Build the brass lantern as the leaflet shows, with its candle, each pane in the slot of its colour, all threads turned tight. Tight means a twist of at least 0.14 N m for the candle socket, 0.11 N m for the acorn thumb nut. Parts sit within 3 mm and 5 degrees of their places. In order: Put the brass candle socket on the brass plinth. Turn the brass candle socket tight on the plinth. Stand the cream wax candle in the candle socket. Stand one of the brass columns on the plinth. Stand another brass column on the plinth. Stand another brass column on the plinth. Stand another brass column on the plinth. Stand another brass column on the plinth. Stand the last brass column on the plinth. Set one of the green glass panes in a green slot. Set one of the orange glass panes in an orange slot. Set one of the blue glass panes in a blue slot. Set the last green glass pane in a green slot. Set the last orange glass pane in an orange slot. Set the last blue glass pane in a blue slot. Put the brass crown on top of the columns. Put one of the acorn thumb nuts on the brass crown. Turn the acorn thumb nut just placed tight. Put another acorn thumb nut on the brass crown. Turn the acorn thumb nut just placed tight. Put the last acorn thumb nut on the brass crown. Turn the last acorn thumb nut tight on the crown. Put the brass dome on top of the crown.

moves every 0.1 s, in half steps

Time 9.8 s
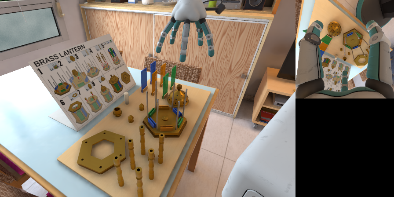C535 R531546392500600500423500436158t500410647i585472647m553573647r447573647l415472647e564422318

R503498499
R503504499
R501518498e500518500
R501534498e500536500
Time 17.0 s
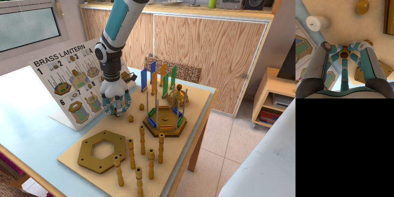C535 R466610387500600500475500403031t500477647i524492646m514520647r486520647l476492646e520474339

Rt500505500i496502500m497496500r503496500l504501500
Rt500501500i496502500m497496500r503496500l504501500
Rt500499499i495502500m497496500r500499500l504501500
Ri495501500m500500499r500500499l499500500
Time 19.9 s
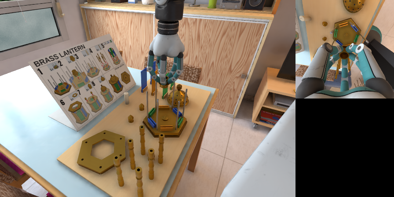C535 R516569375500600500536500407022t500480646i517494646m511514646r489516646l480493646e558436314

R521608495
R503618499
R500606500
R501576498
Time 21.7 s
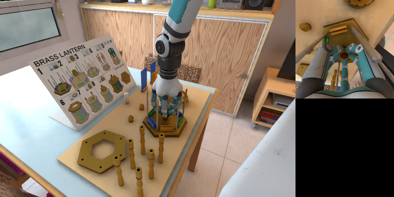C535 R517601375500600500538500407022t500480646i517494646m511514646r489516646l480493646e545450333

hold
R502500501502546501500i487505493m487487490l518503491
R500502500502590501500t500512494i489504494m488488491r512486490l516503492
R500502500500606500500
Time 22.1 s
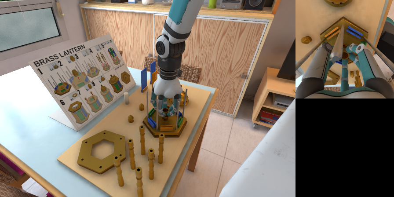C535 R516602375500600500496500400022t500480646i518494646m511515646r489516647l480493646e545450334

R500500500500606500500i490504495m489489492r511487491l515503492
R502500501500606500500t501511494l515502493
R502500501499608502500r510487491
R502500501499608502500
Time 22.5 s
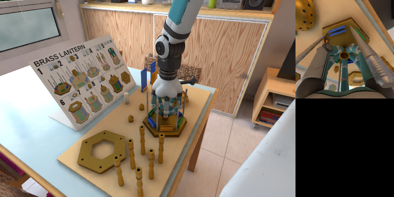C535 R516602375499600500426499433022t500480646i518495646m511515646r489516647l480494646e545450334

R502500501500606500500l514502493
R502500501500606500500i490503495
R504500502500608500500t501511495
R504500502500608500500
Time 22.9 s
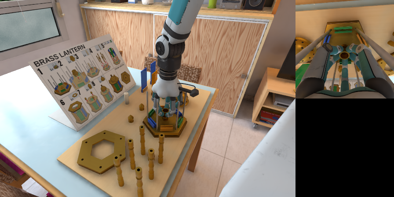C535 R516602375500600500400500506023t500480646i518494646m511515647r489516646l481494646e545450334

R504500502500608500500
R504500500500606500500
R504500500500606500500
R504500500500608500500
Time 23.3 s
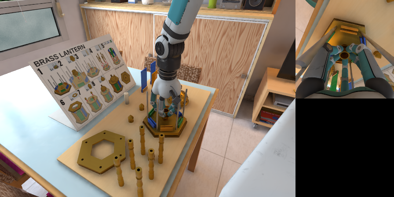C535 R516602375500600500434500575023t500480646i518494646m512515647r489516646l481494646e545450334

R504500500499608502500
R504500500499608502500
R504500500500608500500
R505500498498606499500
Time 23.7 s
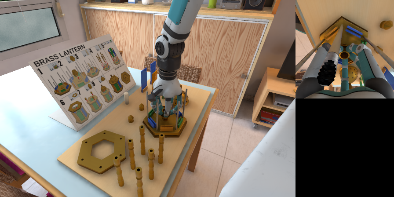C535 R516602375500600500498500600022t500480647i518494646m512515647r489516646l481494646e545450334

R505500498500606500500
R505500498500608500500t501511494i490504495m487490492r509487492l513501494
R504500497500608500500
R504500497500606500500
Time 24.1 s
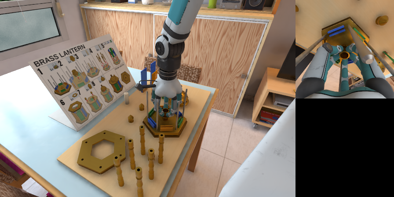C535 R516602375500600500577500564023t500480646i518494646m511515647r489516646l481493646e545450334

R504500497500606500500
R504500497499608502500t501510495i492504496m490491493r508489493l512501495
R504500497499608502500t500504498i497501498m495496497r504495497l505501498
R503500499500608500500t500499500i500499500m500501500r500501500l500500499
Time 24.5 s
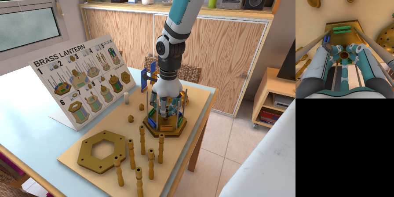C535 R516602375499600500600501490024t500479647i519494646m512515647r489516647l480493647e545450334

R501500498498606499500l499500500
R501500498500606500500i501500500m500501500r499500500
R503500499500552500500t500499500m500501500r499500500l499499500
R503500499500466500500t500498500i502500500m501502500r498501500l498498500
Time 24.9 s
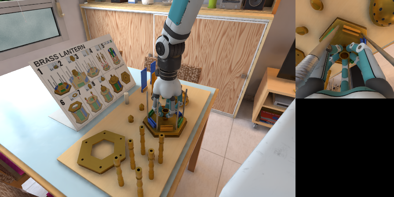C535 R516602375500600500580500440027t500478647i520493647m513517647r488518647l478493647e545450334

R503498499500412500500t500497500i502501500
R500498500500394500500t500499500
R500498500500392500500i502500500r499501500l500501500
R503498499500392500500m501501500l500501500
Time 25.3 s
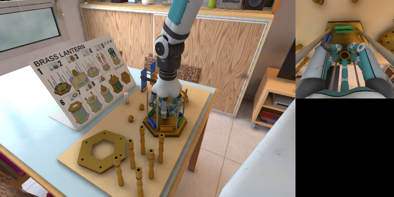C535 R516602375500600500598500518030t500476647i522493647m514518647r486519647l477492647e544451334

R503498499500394500500i501499500
R502498501500394500500
R500498500499394502500m500501500
R503498499499392502500
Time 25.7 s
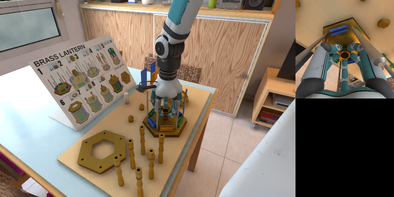C535 R516602375500600500557500582031t500476647i523493647m514519647r486519647l477493647e544450334

R503498499502392501500
R503500499502394501500
R501500498500394500500
R503498499500392500500
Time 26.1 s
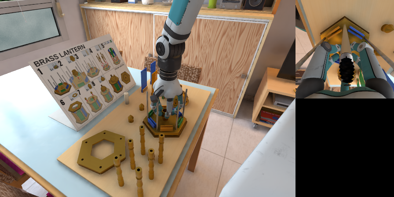C535 R516602375500600500491500600031t500476647i523493647m514519647r486519647l477493647e545450334

R502498501500392500500
R502498501500394500500
R503498499500394500500
R503498499500392500500
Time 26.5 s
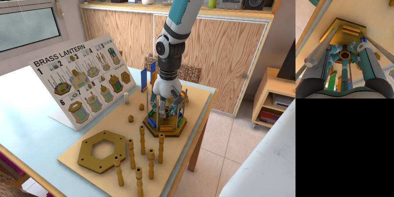C535 R516602375500600500416500555031t500476647i523493647m514519647r486519647l477493647e545450334

R501498498500392500500
R500500500502394501500
R502500501502394501500
R503498499501392498500
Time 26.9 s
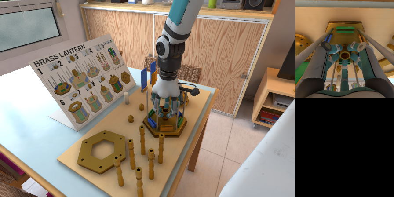C535 R516602375500600500402500479031t500476647i523493647m514519647r486519647l477493647e545450334

R503498499501392498500
R501498498500394500500
R501498498500394500500
R503498499500394500500
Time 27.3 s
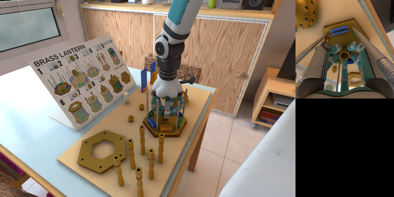C535 R516602375500600500447500415031t500476647i523493647m514519647r486519647l477493647e544450334

R503498499500392500500
R502498501500392500500t500503500i497501500m498497500r502497500l503501500
R500498500501394503500t500505500i495502500m496495500r503496500l505501500
R503500499499406502500t500505500i495502500r503495500l505501500
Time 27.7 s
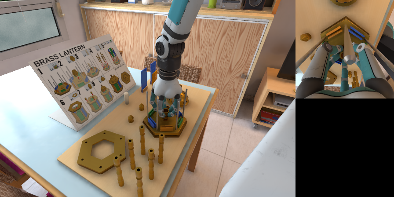C535 R516602375499600500522500403026t500479647i520494647m512517648r487517647l480493647e545450334

R503498499500446500500t500501500i494502500r501499500l505502500
Rt500503499i497500499m498496498r504497498l503502499
R503500499500498500500t500507496i492502495m495491495r507493495l508503495
Rt500509495i489503493m493489493r509490493l511504493
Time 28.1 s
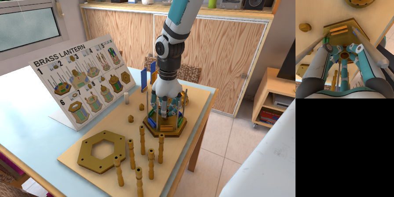C535 R516602375500600500537500407024t500480647i519495647m511516647r487516647l481493647e545450334

Rt500508496i490502494m494490494r508491494l510504494
R503498499502514501500i490502495
R503498499502552501500
R503498499500588500500m493491494
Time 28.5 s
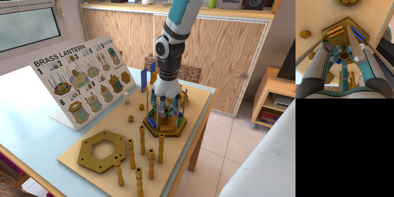C535 R516602375500600500521500402023t500480647i519494646m512515647r488516647l481494646e545450334

R503498499500604500500
R503498499500608500500t500510495i488504494m491490493r509489493l512503494
R503498499499608502500i487505493m490488492r509488492l514503493
R503498499499608502500
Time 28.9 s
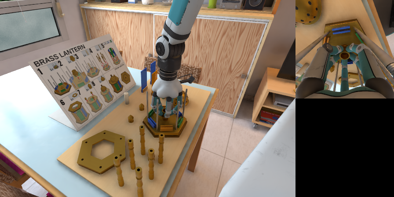C535 R516602375499600500438500422023t500480647i519494646m512516647r488516647l481494646e545450334

R503498499500608500500t500510495
R503498499498606499500i487504493
R503498499498606499500
R503498499500608500500
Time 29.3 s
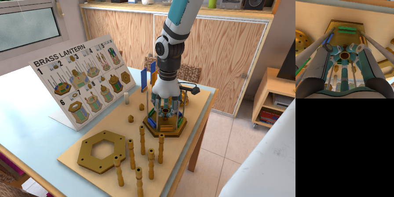C535 R516602375500600500402500480023t500480646i519494646m512516647r488516647l481494646e544451334

R503498499500608500500
R503498499500608500500
R503498499500606500500
R503498499500606500500
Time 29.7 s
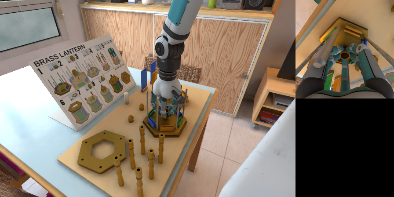C535 R516602375500600500423500563023t500480646i519494646m512516647r488516647l481494646e544451334

R503498499500608500500
R503498499500608500500
R503498499499606502500
R503498499499606502500
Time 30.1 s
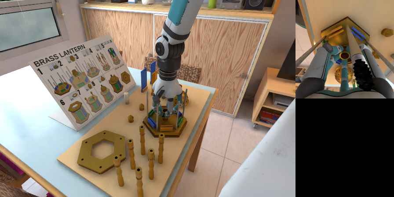C535 R516602375500600500482500598023t500480646i519494646m512516647r488516646l482494646e544451334

R503498499500608500500
R503498499500608500500m489489492r509489493
R503498499500608500500
R503498499500606500500
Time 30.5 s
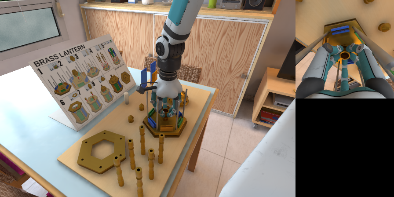C535 R516602375500600500565500576023t500480647i519494646m511516647r488516646l482494646e544451334

R503498499500606500500
R503498499500608500500
R503498499500608500500t500508496i490503495m492492494r507492495l510503495
R503498499500606500500t500503499i496501499m497497499r502497499l503501499
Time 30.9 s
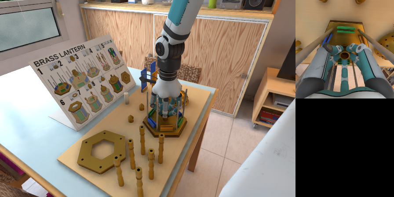C535 R516602375500600500600500506023t500480647i519494647m512516647r488516647l481494646e544451334

R503498499500606500500t500499500i501500500m500501500r500501500l499500500
R503498499500608500500
R503498499500602500500t500500499i501500499m500501499r500501499
R503498499500536500500t500500499r499501499l500499499
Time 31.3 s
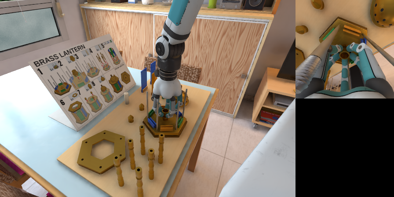C535 R516602375500600500582500442027t500478647i521493647m513517647r488517647l479494647e544451334

R502498501500452500500t500498500i503500500m501502500r498502500l498498500
R502498501500404500500t500498500l498498499
R503498499500394500500t500498500
R501498498502394501500t500499500i501499500m501502500l499500500
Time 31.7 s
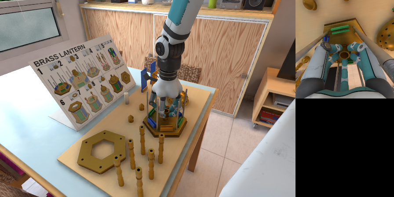C535 R516602375500600500600500492031t500476647i523493647m513519647r486519646l478492646e544451334

R500498500502392501500i500499500m501501500
R500500500500392500500
R503500499500394500500
R503498499500394500500
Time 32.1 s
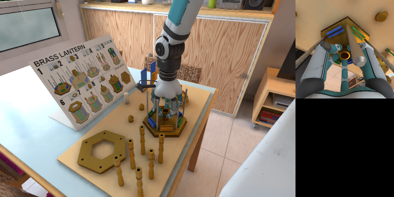C535 R516602375500600500569500572032t500475647i523493647m514520647r486519647l477492646e544451334

R503498499500392500500r500501500
R502498501500392500500
R502498501500394500500
R503498499500394500500
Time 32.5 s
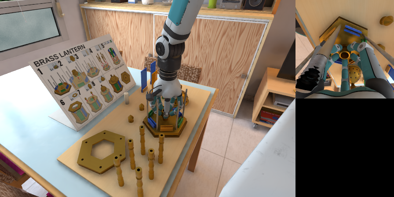C535 R516602375500600500496500600032t500475647i523493647m514520647r486520647l477492646e545451334

R501498498500392500500
R501498498500392500500
R503498499500394500500
R503500499500394500500
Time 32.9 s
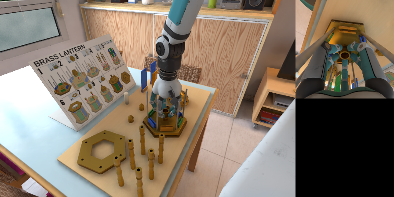C535 R516602375500600500426500567032t500475647i523493647m514520647r486520647l477492646e545450334

R502500501500392500500
R500498500500392500500
R503498499500394500500
R503498499502394501500
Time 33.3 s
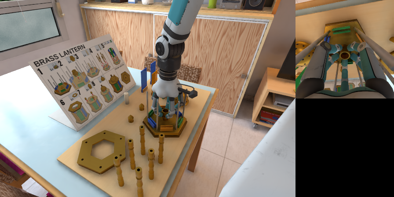C535 R516602375500600500400500504032t500475647i523493647m514520647r486520647l477492646e544451334

R503498499502392501500
R500498500500392500500
R501498498500394500500
R503498499500394500500
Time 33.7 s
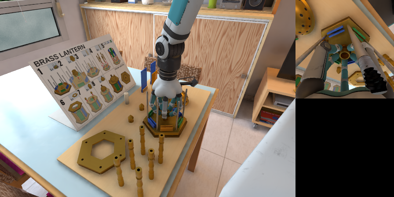C535 R516602375500600500434499425032t500475647i523493647m514520647r486520647l477492646e544451334

R503498499502392501500
R502500501502392501500
R503500499500394500500t500504500i496501500m497496499r502497500l503501500
R503498499500394500500t500505500i495502500m497495499r503496500l504502500
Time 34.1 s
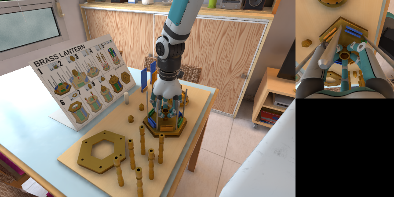C535 R516602375500600500508500400029t500477647i522493647m513518647r487519647l478492646e544451334

R501498498500414500500t500505500i495502500m497495500r503496500l504502500
R501498498502454501500t500506500i495502500m499498500r503495500l504502500
Rt500503498i496501498m498497498r502497498l503502498
Rt500506496i490502494m495492495r505493495l508503495
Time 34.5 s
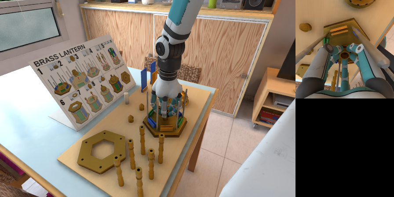C535 R516602375500600500537501407024t500480647i520494647m512517647r488517647l480493647e545450334

R503500499t500510494i485504491m492488492r508489492l513505492
R502498501500520500500
R502496501500562500500
R503496499500594500500r507489493
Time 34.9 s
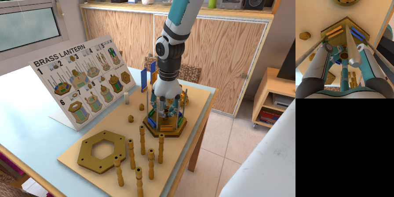C535 R516602375500600500508500400023t500480646i519494646m511516646r489517646l481494646e544451334

R503498499500606500500l512504494
R502498501500608500500i487504493
R502496501499608502500
R502496501499606502500
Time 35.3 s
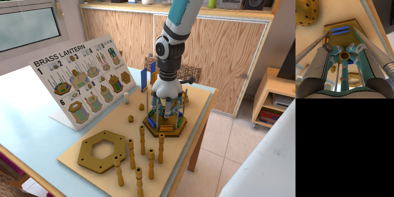C535 R516603375499600500435500424023t500481646i519494646m512516646r489517646l481494646e544451334

R502498501500606500500
R502498501500608500500
R502496501500608500500
R502496501500606500500
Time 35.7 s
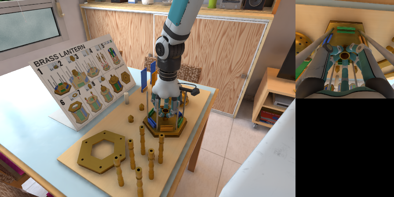C535 R516603375500600500401500484023t500481646i519494646m512516646r489517646l481494646e544451334

R502498501500606500500
R503498499500608500500
R503496499500608500500
R503496499499606502500
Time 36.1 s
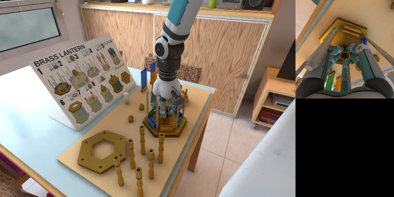C535 R516603375500600500426500567023t500481646i519494646m512515646r489517646l481494646e544451334

R503498499499606502500
R503498499500608500500m491490493r506488494l512503494
R503496499500608500500
R503496499500608500500
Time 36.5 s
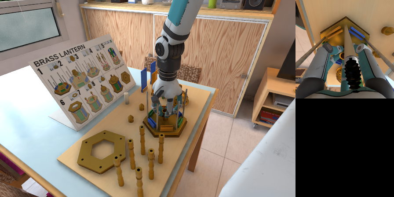C535 R516603375500600500496500600023t500480646i519494646m511516646r489516646l481493646e544451334

R503498499500606500500
R503498499500606500500
R503496499500608500500
R503498499500608500500
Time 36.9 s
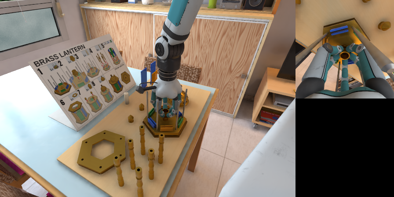C535 R516603375500600500568500573023t500480646i519494646m511516646r489516646l481493646e544451334

R503498499500606500500
R503496499500606500500
R503498499500608500500t500506497i491503496m495493496r504492496l508503497
R503498499502608501500t500501499i498501499m499498499r501498499l502501499
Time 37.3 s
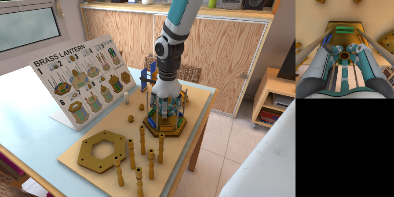C535 R516603375500600500600500502023t500480647i519494647m511516646r489516646l481493646e544451334

R503496499502608501500t500499500i501500500m500501500r500501500l500500499
R503498499500608500500m500501500l500500499
R503498499499592502500m500501500r499500500l499500500
R500498500500518500500t500499500i501500500r499500500
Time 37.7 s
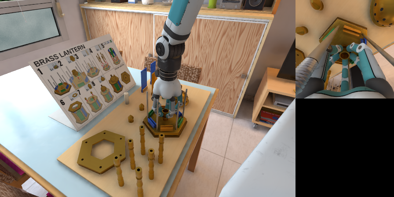C535 R516603375499600500579500439027t500478647i520494647m512517647r488518647l479493646e544451334

R502498501500440500500t500498500i502499500m501502500r498502500l498499500
R503498499500400500500t500498499r498502499
R503498499500392500500
R501498498500392500500i501500500
